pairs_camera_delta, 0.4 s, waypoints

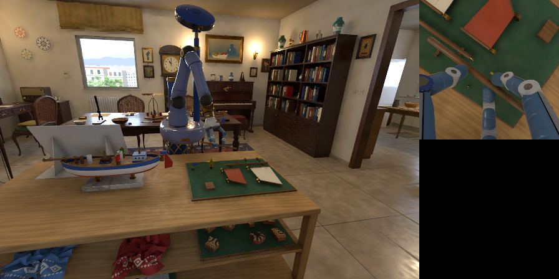R 36 25 1081, 23 97 -3, -94 22 -27, 27, tips 0 -41 146, 11 5 147, -10 5 146. Base. Camera 507, 2 -95 -31

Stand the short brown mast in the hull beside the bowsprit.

position x=-131 y=-39 z=-61 rotation rx=-3.5 ry=+1.7 rz=+11.3 grip=-15 thumb thumb_x=+0 thumb_y=+1 thumb_z=+0 index index_x=-9 index_y=-1 index_z=-4 middle middle_x=+9 middle_y=-1 middle_z=-4 | base forward=+0 left=+0 turn_left=+0.0
